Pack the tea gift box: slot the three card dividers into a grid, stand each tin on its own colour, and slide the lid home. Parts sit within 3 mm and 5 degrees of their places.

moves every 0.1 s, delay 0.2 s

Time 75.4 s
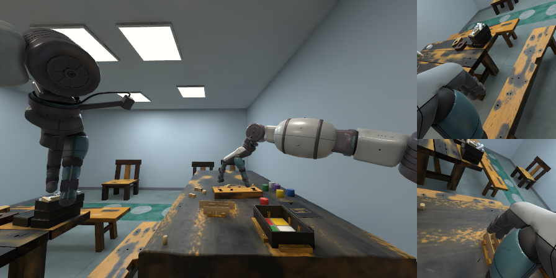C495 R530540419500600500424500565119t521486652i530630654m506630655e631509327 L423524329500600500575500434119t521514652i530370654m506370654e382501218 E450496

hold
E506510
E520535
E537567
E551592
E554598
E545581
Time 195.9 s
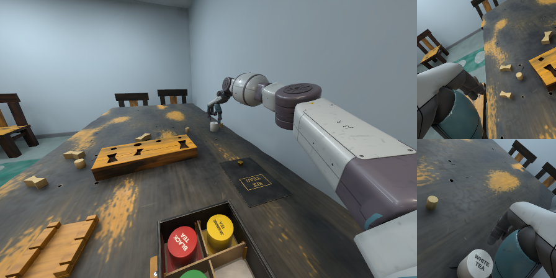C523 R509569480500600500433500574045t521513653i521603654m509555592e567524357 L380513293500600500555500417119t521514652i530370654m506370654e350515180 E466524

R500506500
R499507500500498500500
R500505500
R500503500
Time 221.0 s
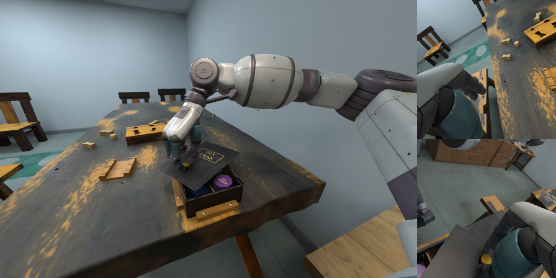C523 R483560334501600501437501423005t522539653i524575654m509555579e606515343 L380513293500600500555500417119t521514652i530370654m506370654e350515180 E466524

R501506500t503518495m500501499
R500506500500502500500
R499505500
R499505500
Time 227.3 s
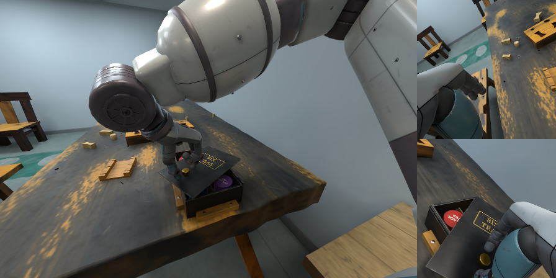C523 R483564333503600505565495576021t522529653i522587655m509554592e567469329 L380513293500600500555500417119t521514652i530370654m506370654e350515180 E466524

hold
R500500500
R499500501t501500500
hold
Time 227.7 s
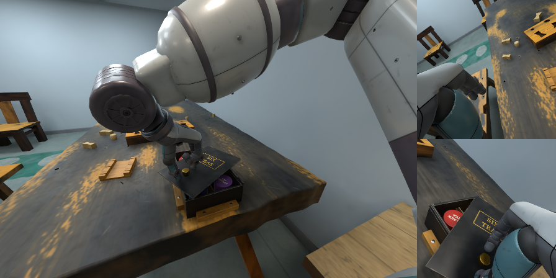C523 R483565333503600505565495576020t521529653i522587655m509554592e567469329 L380513293500600500555500417119t521514652i530370654m506370654e350515180 E466524

hold
hold
Rt500503500i501497500
Rt500504500i501495500
Rt500504500
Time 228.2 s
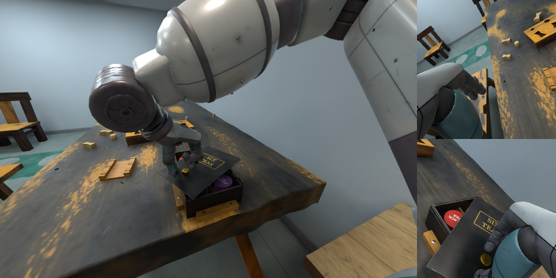C523 R483565333503600505565495576020t522530653i522586655m509554592e567469330 L380513293500600500555500417119t521514652i530370654m506370654e350515180 E466524

Rt500503500i500496500
Rt500503500i500496500
Rt499503500i500496500
Rt499503500i500496500
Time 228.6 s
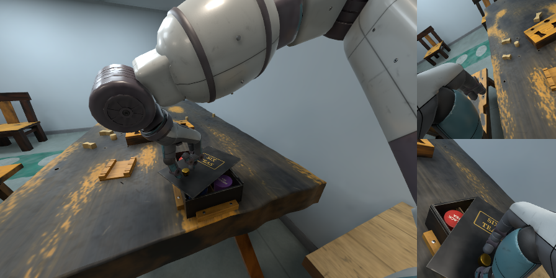C523 R483565333503600505565495576013t522534653i523581655m509554592e567469330 L380513293500600500555500417119t521514652i530370654m506370654e350515180 E466524

Rt500504500i501496500
Rt500504500i500495500
Rt500499500i500499500
Rt501506498i501493498m500500499
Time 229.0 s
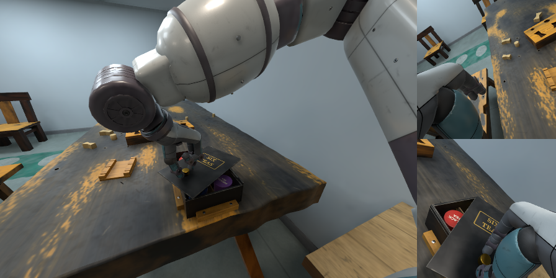C523 R483565333503600505565495576007t521538653i524577655m509554592e567469330 L380513293500600500555500417119t521514652i530370654m506370654e350515180 E466524

Rt501513496i502486495m500500496
Rt502519495i503483494
Rm500500496
R500497500t502518495i503483494m500500496
R500493500m500500496
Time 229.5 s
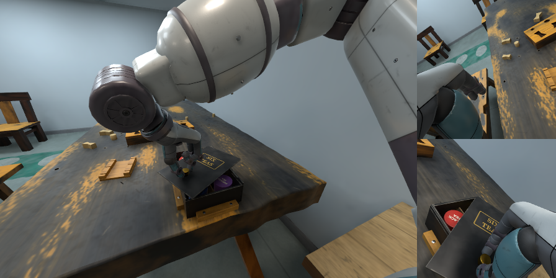C523 R483565333503600505565495576005t521539653i524575654m509554589e567469329 L380513293500600500555500417119t521514652i530370654m506370654e350515180 E466524

R500490500500499500500m500500496
R501488501500497500500
R501489502500495500500m500500496
R501491502501493499500
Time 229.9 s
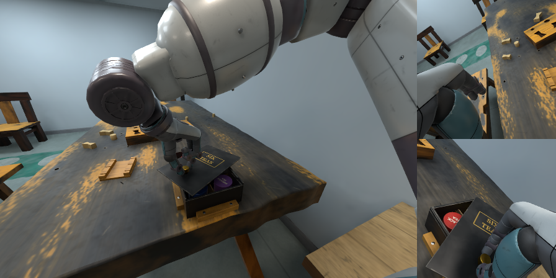C523 R483562333503600504564495576005t521539653i524575655m509554584e568468329 L380513293500600500555500417119t521514652i530370654m506370654e350515180 E466524

R501494502501492499500
R501496503501491500500m500501498
R502496503500491500500e515507503
R502496504500490500500
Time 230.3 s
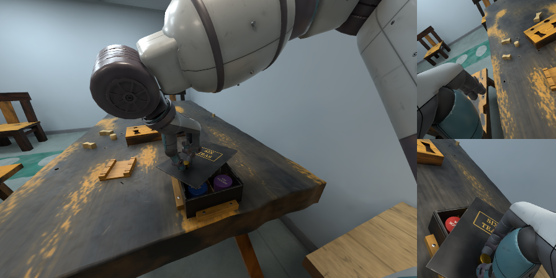C523 R483559334503600505558494582005t521539653i524575655m509554580e571468327 L380513293500600500555500417119t521514652i530370654m506370654e350515180 E466524

R502497504501490500500
R502497504501490500500 L500500500
R503497504501489500500
R503497505501488500500
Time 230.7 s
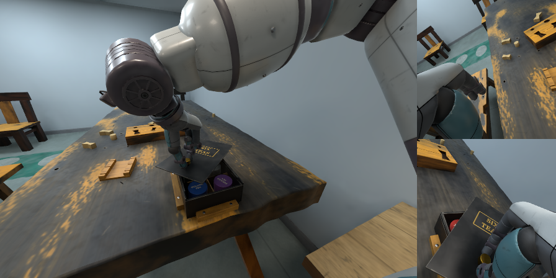C523 R484557336502600506544494590005t521539653i524575655m509555579e577470328 L380513293500600500555500417119t521514652i530370654m506370654e350515180 E466524

R503497506500488500500
R503497506500488500500
R504498507501487500500
R504498507501487500500e524515503
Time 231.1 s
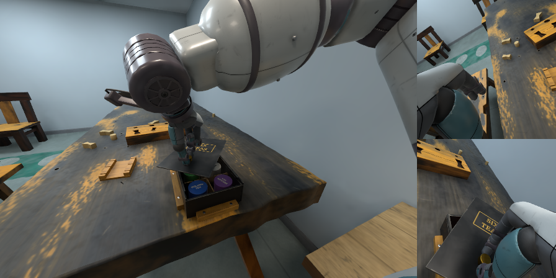C523 R485556338502600506528493596005t521539653i524575655m509555579e585473328 L380513293500600500555500417119t521514652i530370654m506370654e350515180 E466524

R504498507501486500500e525518504
R503498507501486501500
R504499507501485501500
R504499507501485500500
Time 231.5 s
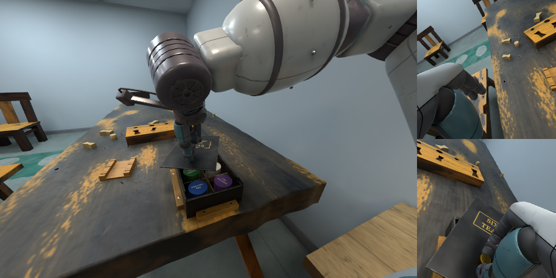C523 R487555341501600508509492599005t521539653i524575655m509555579e594479329 L380513293500600500555500417119t521514652i530370654m506370654e350515180 E466524

R504499508501485500500
R504499508500484500500
R505499509500484500500
R505499509501485500500
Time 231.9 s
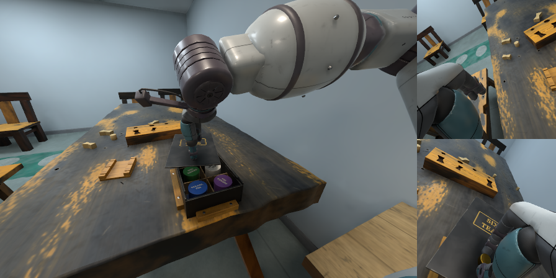C523 R488555344499600509487491599005t521539653i524575655m509555579e605487329 L380513293500600500555500417119t521514652i530370654m506370654e350515180 E466524

R507499513501488501500
R509500518500493501500e521525500
R510500521500497500500
R508500518
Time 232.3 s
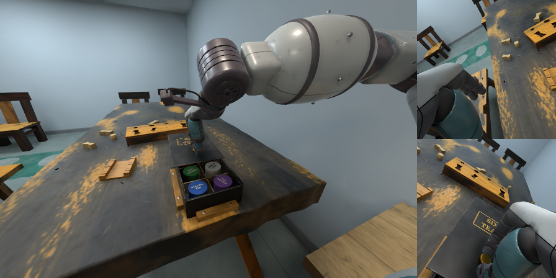C523 R491555349498600509468491594005t521539653i524575655m509555579e615496329 L380513293500600500555500417119t521514652i530370654m506370654e350515180 E466524

R505499512
R502499505
hold
hold
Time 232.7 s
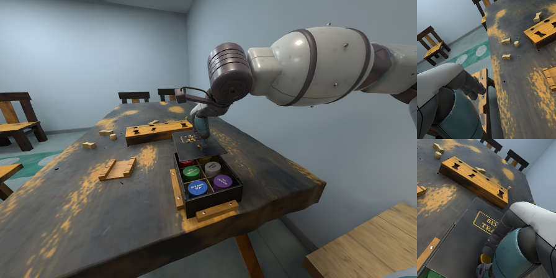C523 R494555356498600508467492594005t521539653i524575655m509555579e620502328 L380513293500600500555500417119t521514652i530370654m506370654e350515180 E466524

hold
B498501500
B491502500
B480505500
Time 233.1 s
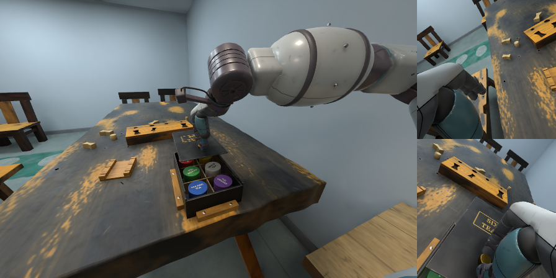C523 R494555356498600508467491594005t521539653i524575655m509555579e620502328 L380513293500600500555500417119t521514652i530370654m506370654e350515180 E466524

B469507500
R503496495501500501500 B459510501
R502497495 B450512501
B443514501
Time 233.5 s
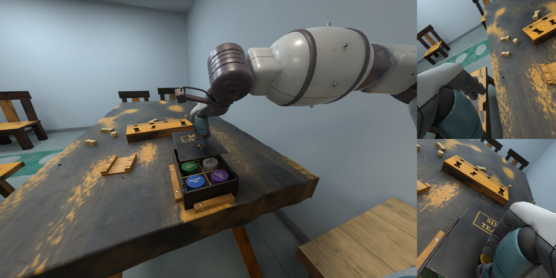C524 R494555355498600508467492594005t521539653i524575655m509555579e620502330 L380513293500600499555499417119t521514652i530370654m506370654e350515181 E466524

B438515500
B435516501
B433516501
B432516501
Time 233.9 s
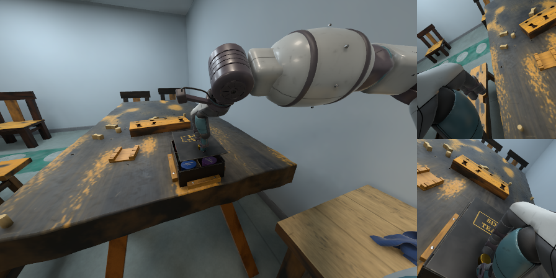C523 R494555355497600508467491594005t521539653i524575655m509555579e620502331 L380513293500600500555500417119t521514652i530370654m506370654e349515183 E466524

B433516500
B436516500
R500500501 B441515501
B448513501
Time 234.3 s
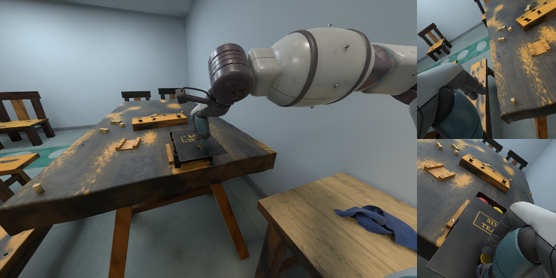C523 R494555355497600509467491594005t521539653i524575655m509555579e619502332 L380513293500600500555500417119t521514652i530370654m506370654e349515184 E466524

Rt503518494 B456511501
B465508500
B474506500
B485503500
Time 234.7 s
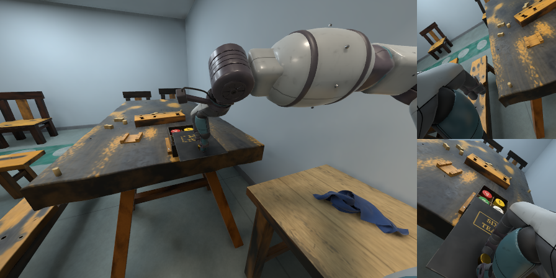C523 R494554356497600509467491594005t522540653i524575655m509555579e620503331 L380513293500600500555500417119t521514652i530370654m506370654e349515183 E466524

hold
hold
hold
hold
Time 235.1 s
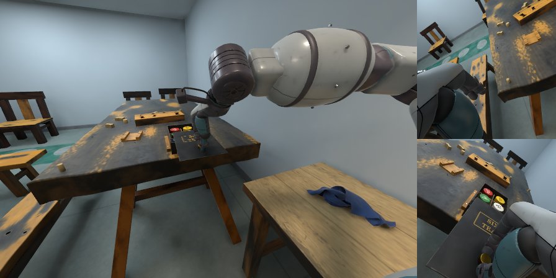C523 R494554356497600509467491594005t522540653i524575655m509555579e621503329 L380513293500600500555500417119t521514652i530370654m506370654e350515181 E466524

hold
hold
hold
hold
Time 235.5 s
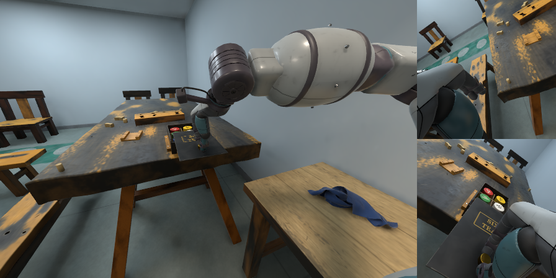C523 R494555356497600509467491594005t522540653i524575655m509555579e621502329 L380513293500600500555500417119t521514652i530370654m506370654e350515180 E466524

hold
hold
R499503498
R499507497
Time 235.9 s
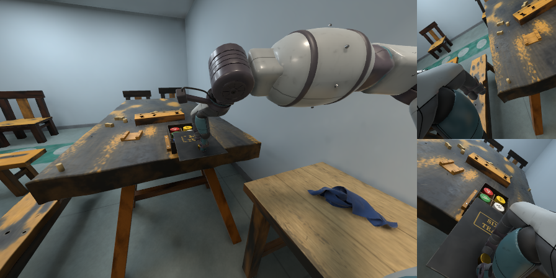C523 R494555355497600508467491594005t522540653i524575655m509555579e621502328 L380513293500600500555500417119t521514652i530370654m506370654e350515180 E466524

R499512497
R499514498
R499514499
R500511500500499500500
